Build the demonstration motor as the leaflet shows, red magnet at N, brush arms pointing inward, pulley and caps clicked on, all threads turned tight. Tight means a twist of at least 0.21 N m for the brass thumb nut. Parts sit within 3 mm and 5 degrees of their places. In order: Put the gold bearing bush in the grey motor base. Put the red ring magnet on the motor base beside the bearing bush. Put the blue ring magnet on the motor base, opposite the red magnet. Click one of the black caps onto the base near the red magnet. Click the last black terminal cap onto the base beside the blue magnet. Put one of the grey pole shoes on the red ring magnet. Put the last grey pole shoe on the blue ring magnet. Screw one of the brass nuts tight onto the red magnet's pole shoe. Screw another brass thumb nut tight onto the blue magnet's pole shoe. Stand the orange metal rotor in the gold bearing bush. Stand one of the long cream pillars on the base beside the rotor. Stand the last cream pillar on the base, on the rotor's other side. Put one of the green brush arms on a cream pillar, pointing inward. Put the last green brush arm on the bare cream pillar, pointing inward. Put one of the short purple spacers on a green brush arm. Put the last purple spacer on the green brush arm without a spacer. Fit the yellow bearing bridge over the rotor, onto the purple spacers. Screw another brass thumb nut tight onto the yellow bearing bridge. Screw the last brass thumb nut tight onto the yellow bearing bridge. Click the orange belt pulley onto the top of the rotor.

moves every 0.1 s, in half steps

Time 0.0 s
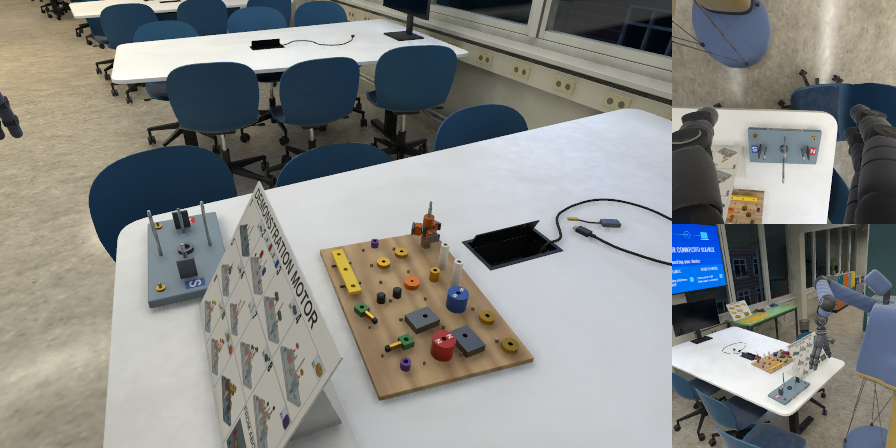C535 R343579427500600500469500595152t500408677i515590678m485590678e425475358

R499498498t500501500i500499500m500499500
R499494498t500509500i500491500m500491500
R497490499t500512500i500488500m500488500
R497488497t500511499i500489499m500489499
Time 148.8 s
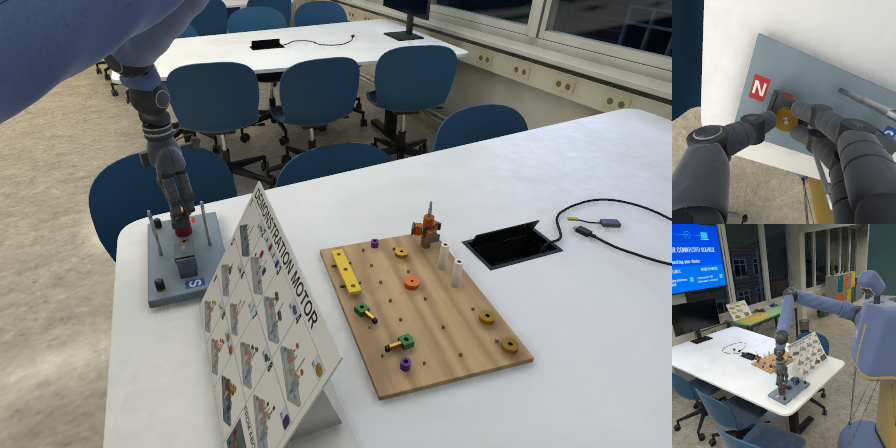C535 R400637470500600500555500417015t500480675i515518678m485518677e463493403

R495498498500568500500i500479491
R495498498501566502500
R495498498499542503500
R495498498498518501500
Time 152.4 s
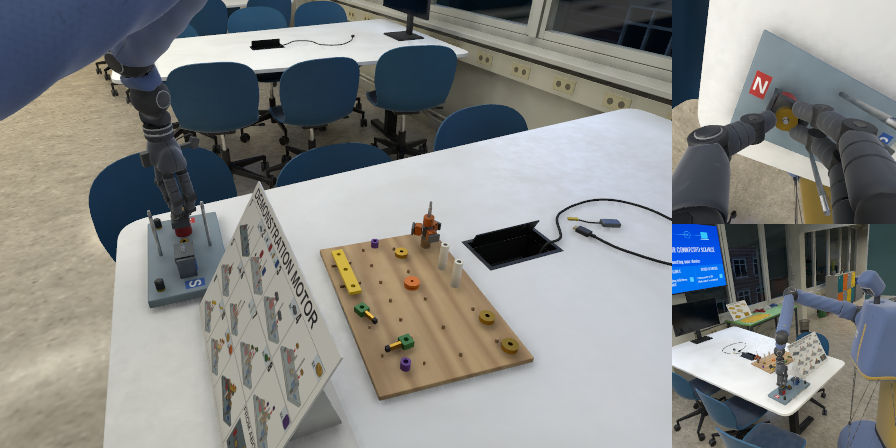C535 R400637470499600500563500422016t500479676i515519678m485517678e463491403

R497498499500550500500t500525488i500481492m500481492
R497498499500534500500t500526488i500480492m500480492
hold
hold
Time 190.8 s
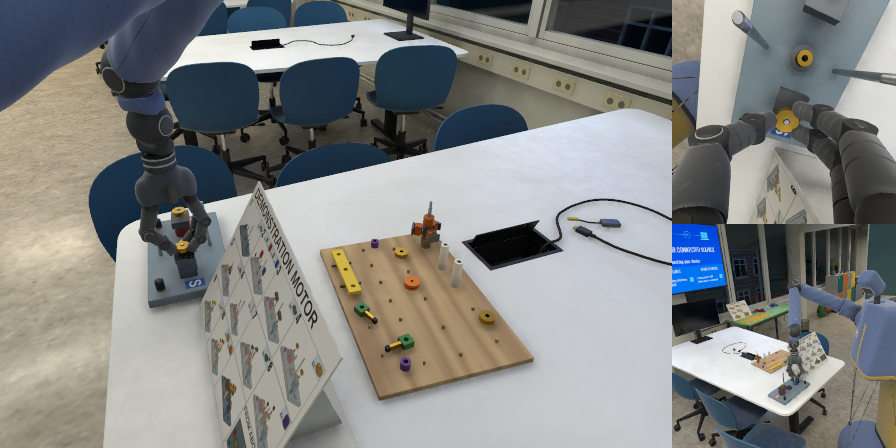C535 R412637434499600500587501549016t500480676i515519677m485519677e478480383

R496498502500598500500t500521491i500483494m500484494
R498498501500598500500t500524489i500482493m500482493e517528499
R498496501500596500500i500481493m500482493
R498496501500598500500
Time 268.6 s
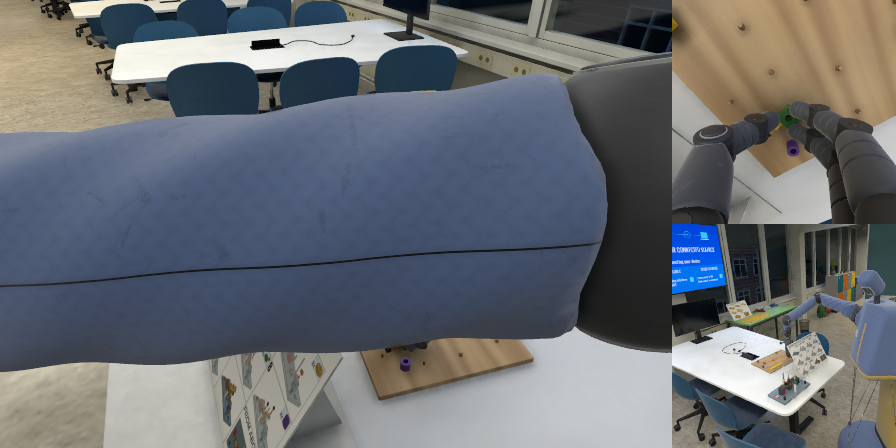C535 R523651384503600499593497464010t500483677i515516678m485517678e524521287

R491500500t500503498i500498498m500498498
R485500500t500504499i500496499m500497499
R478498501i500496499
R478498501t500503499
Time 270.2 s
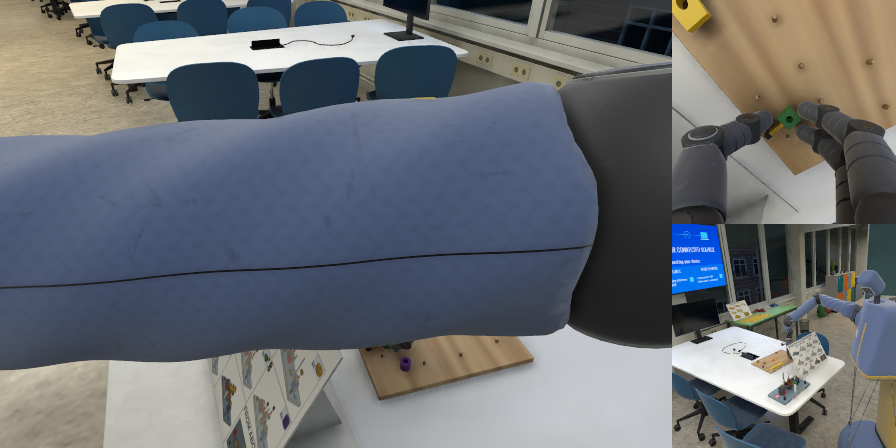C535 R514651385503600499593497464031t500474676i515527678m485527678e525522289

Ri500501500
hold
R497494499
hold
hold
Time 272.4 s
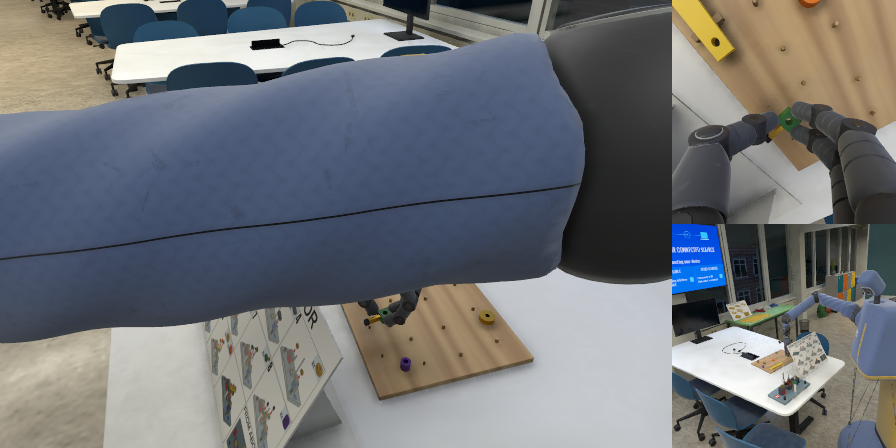C535 R513642394503600499592496462013t500482675i515517677m485519677e524517296

R472454597500508500500
R464458598500508500500
R455458598502508499500e483474598
R449462594502510499500e480474595
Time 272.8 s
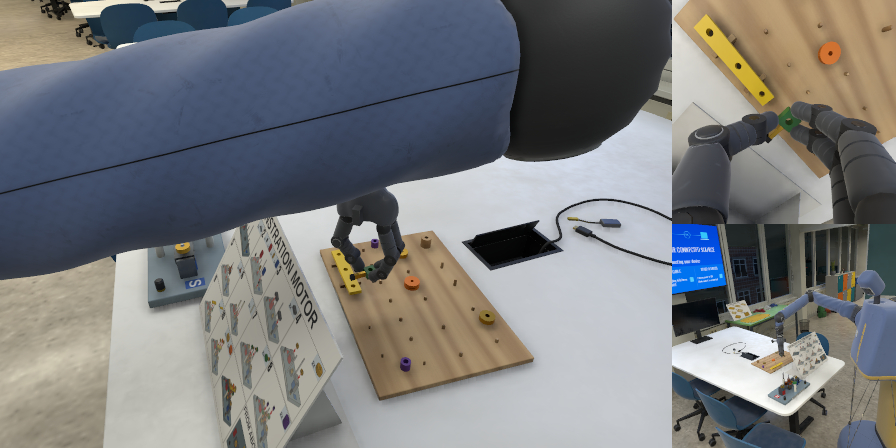C535 R507634414503600498590496456013t500482675i515517677m485519677e522511316

R443462592502508499500
R438466590502508499500
R431468585500508500500
R422468580500508500500e463468592
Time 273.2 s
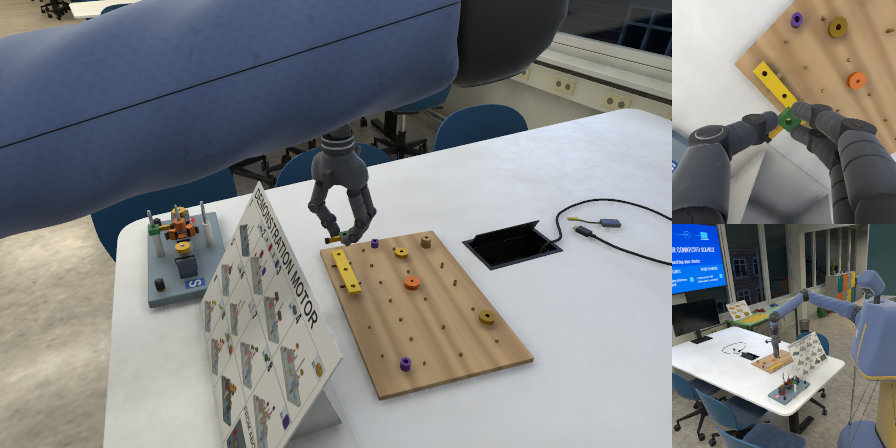C535 R494627434503600498587496451013t500482675i515517677m485519677e516507336

R418470571502508499500e456452586
R414468566502508499500e457462579
R409470560501508502500e462482575
R403474553501508502500
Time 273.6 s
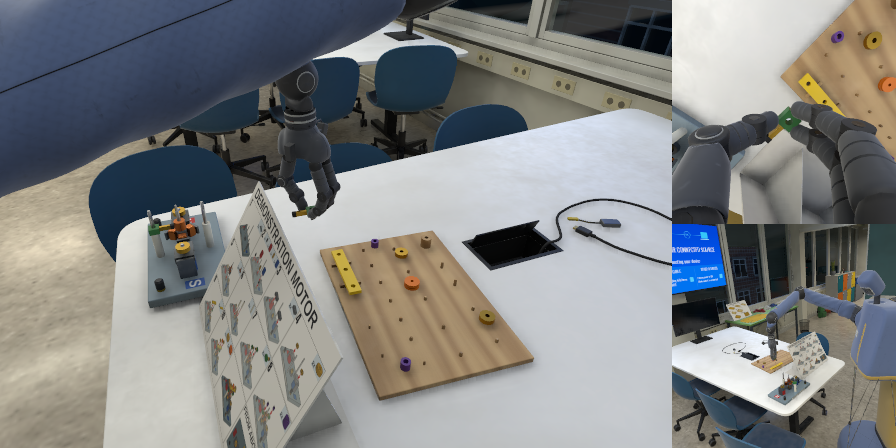C535 R476622448503600498584496446013t500482675i515517677m485519677e507499353

R400476546503508501500
R394478538502508499500e453476566
R389478531500508500500e443460568
R387480523500508500500e447468562
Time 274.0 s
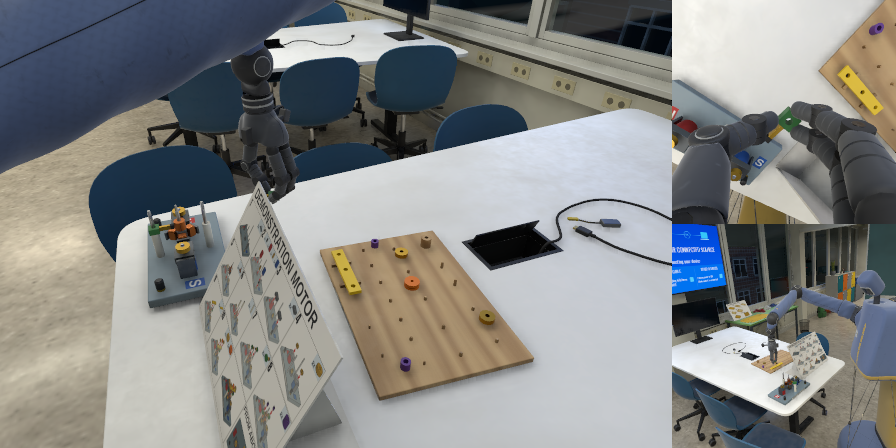C535 R455617457504600498580496441013t500482675i515517677m485519677e497493367

R388482516501510502500e457488555
R391488508501510502500
R393490501501508502500
R401496495500508500500
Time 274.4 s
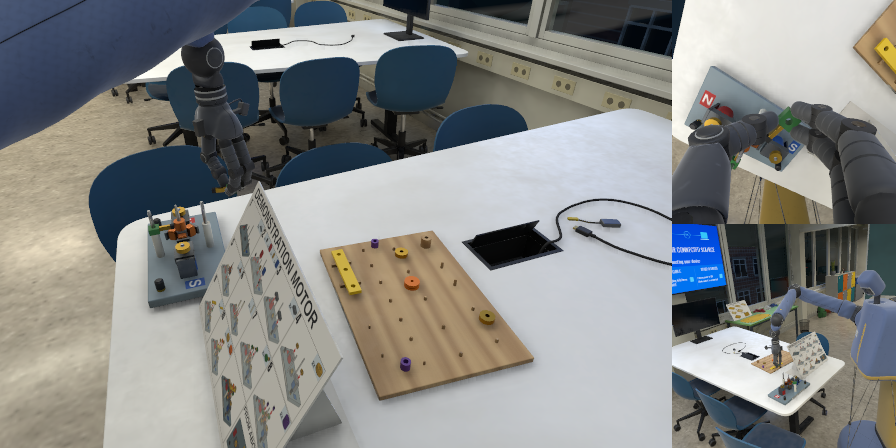C535 R433615459504600499576496435013t500482675i515517677m485519677e488490378

R415500493500506500500
R436506494501506502500
R457510493501504502500
R480506494
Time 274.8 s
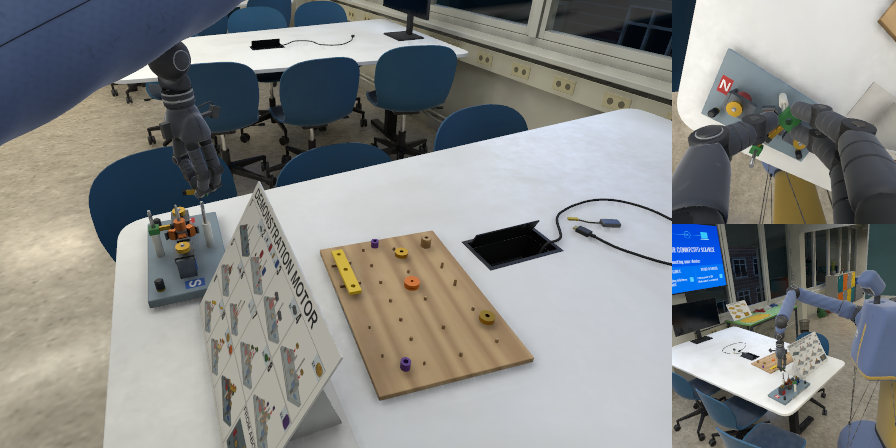C535 R420616458504600499574496432013t500482675i515517677m485519677e484492384

R492500497
hold
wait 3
R497500499
hold
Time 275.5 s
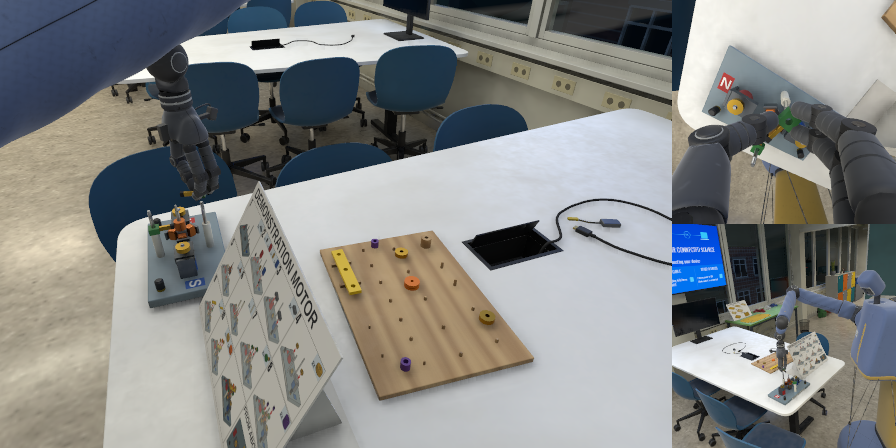C535 R418617458503600499573497432013t500482675i515517677m485519677e484492384

hold
hold
R497508499500504500500
R496518500500508500500e501514506
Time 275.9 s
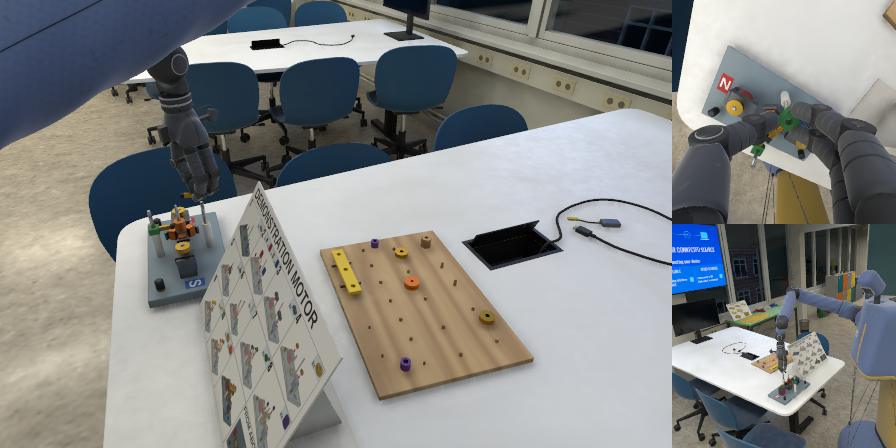C535 R418618457503600499572497431013t500482675i515517677m485519677e484493384

R498518501e501514506
R498510501500504500500e502510504
R497506499
R497504499500500500500m500485494
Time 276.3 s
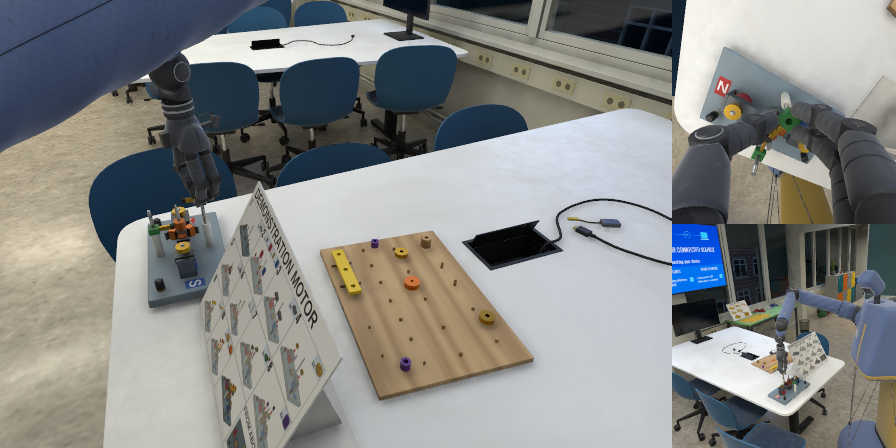C535 R418621458503600498570497429013t500482675i515517677m485519677e484494385

R497502499
hold
hold
hold
R497508499500498500500
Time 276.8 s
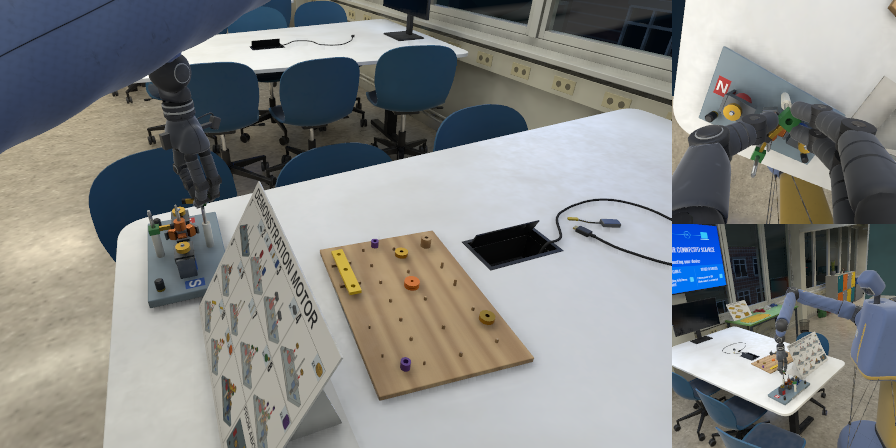C535 R418622458503600498571497429013t500482675i515517677m485519677e484495385

R497518499
R497518499
R497510499
hold
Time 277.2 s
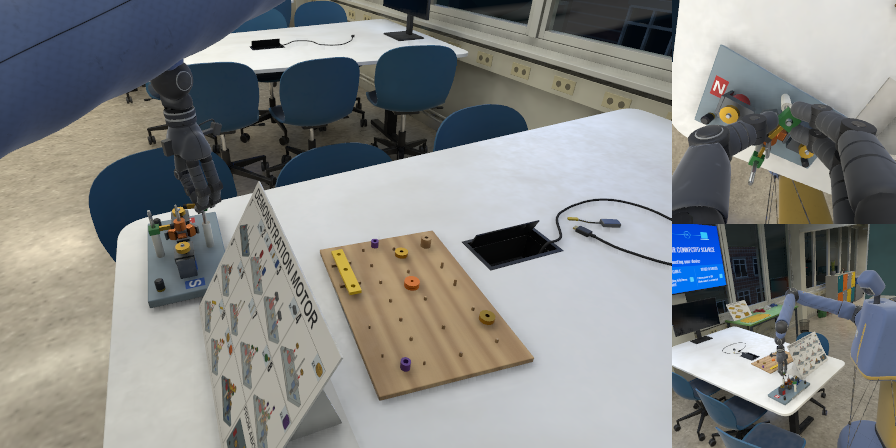C535 R418625458503600498571497430013t500482675i515517677m485518677e484497386

R498500496
R497500499
R496500502
hold
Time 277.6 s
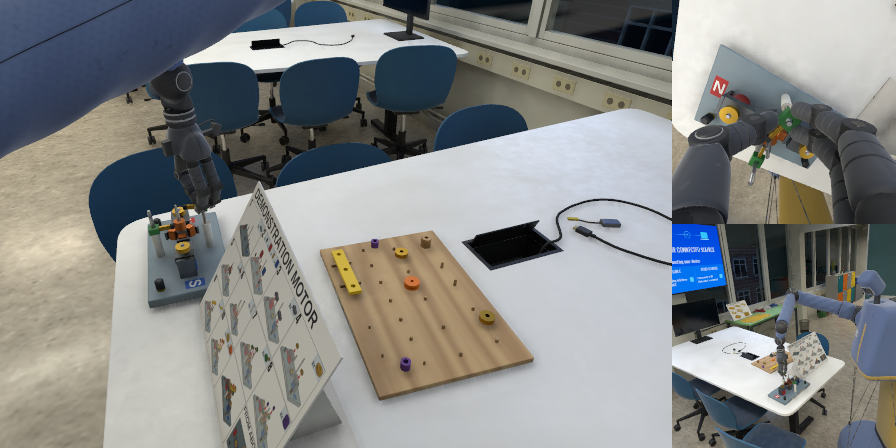C535 R418625458503600498571497430013t500482675i515517677m485518677e484497387

R495500498
R497500497
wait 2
R498498501
hold
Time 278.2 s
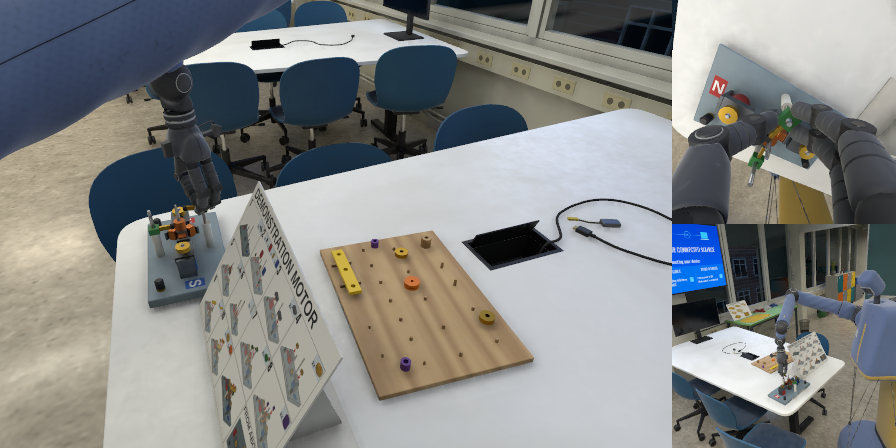C535 R418626458503600498571497430013t500482675i515517677m485518677e484498387

R497498499
R497500499
R497516499499498498500
R497532499
R496538500497498497500
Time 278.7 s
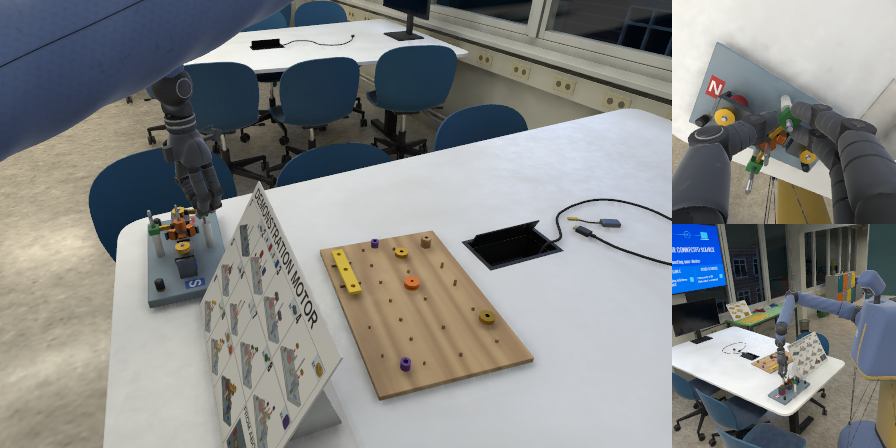C535 R418629458503600498572496430013t500482675i515517677m485518677e484500388

R498532501497494497500
R497518499499482498500
R497504497500470500500e496494502
R497496497500466500500
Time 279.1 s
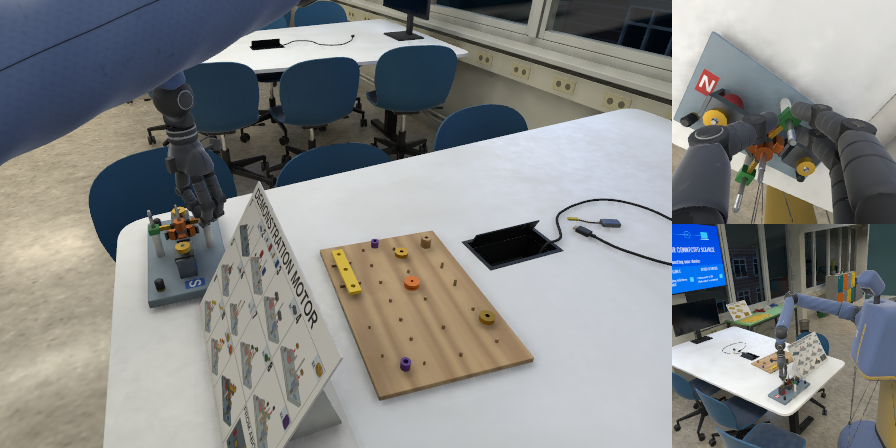C535 R418634457504600497580494440013t500482675i515517677m485518677e482501390

R495496498500468500500t500512496i500491497m500489496
R497500499500480500500t500504499i500497499m500496499
Rt500499500i500501500m500501500
Rt500498500i500502500m500502500
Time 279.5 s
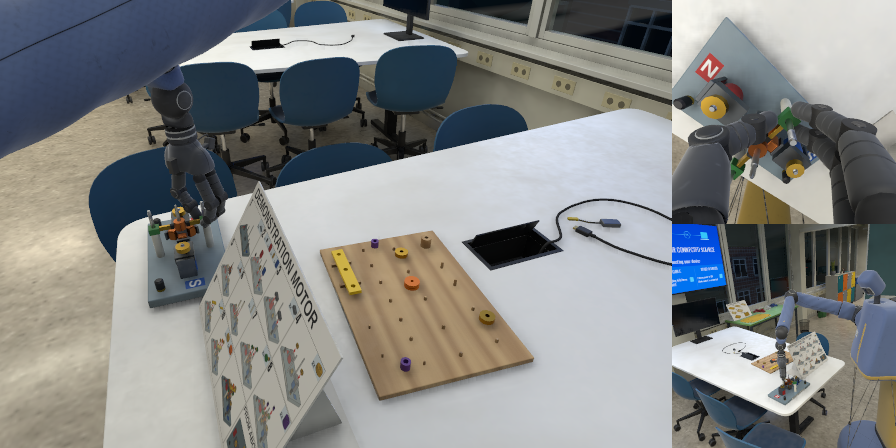C535 R418634457505600497588495453016t500481676i515518678m485519677e481500390

Rt500497500i500503500m500503500
Rt500496500i500504500m500504500
Rt500495500i500507500m500505500
Ri500505500
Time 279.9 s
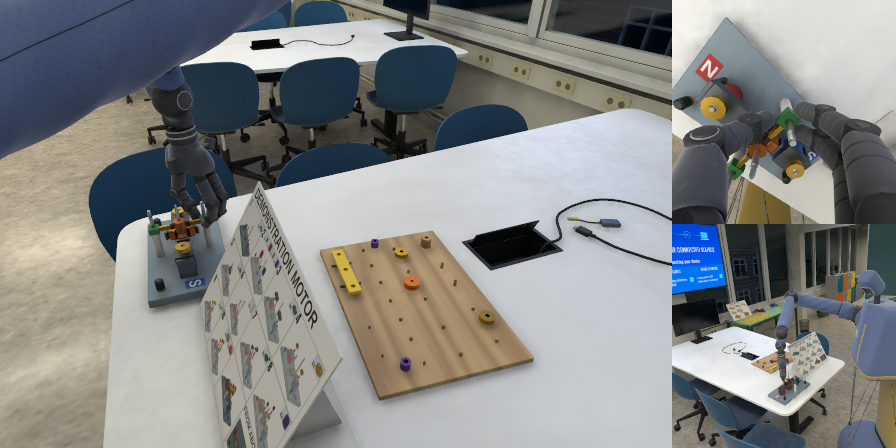C535 R418634458505600497588495452024t500476676i515522678m485524678e481500390

Rt500497500
R497496499t500498501
R497480499
R498460501
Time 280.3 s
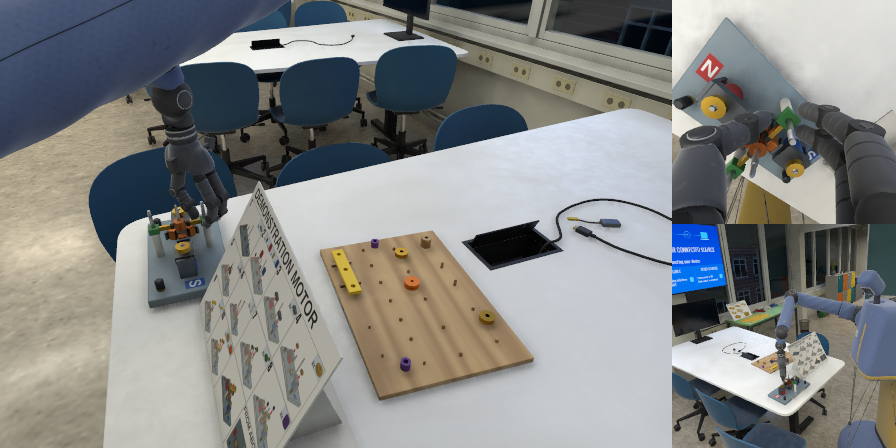C535 R418633457505600497588495452030t500473677i515525678m485526678e482499390

R510442507500502500500
R525436515500504500500
R552444531500506500500
R576462542500508500500t500503500i500498501m500497501e509484481
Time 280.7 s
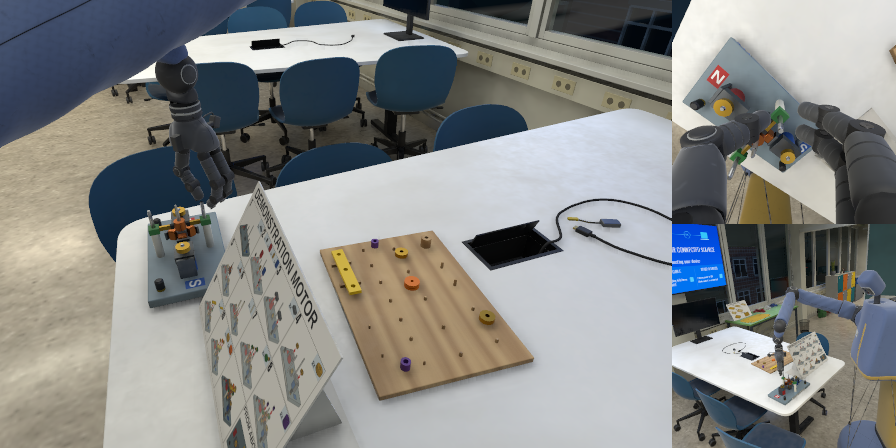C535 R424622461504600498587495450030t500473677i515525678m485526678e483493386

R590482542500508500500t500505499i500498500m500498500
R597496539499508498500t500502500i500498500m500498500
R603508532499508498500t500506499i500496499m500496499
R602516526502508499500t500499500i500499500m500499500
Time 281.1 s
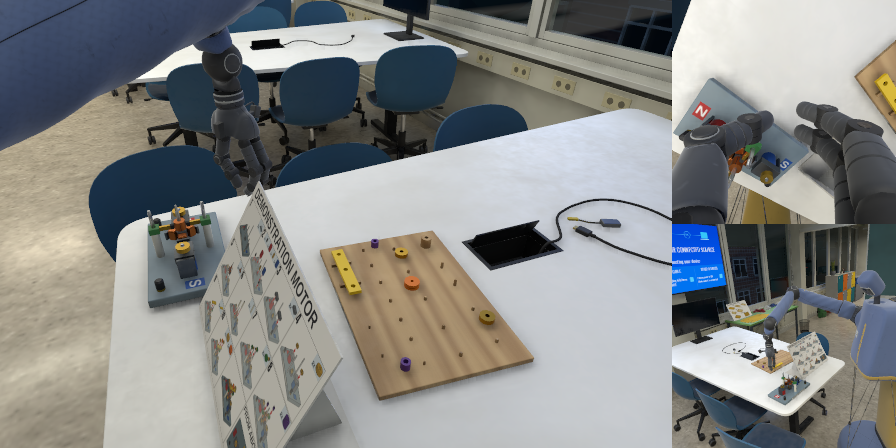C535 R444621469504600496584495445024t500477676i515523678m485523678e486493382

R601520518502506499500t500499500
R602524511501506497500
R602526506501506497500
R601528500501508497500e523524483
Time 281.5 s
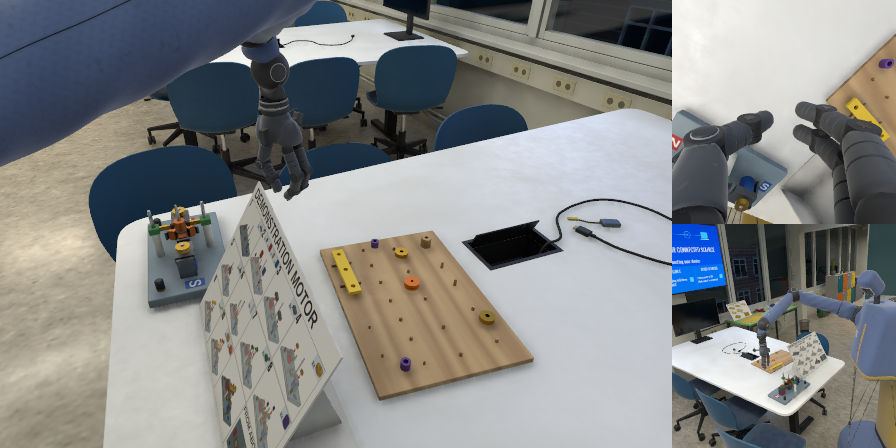C535 R466626472504600496581495441024t500476676i515523678m485522678e491498378

R600530494501508497500e523524483
R600532487502506499500e526528479
R597532482502506499500e527530477
R597532475501508497500
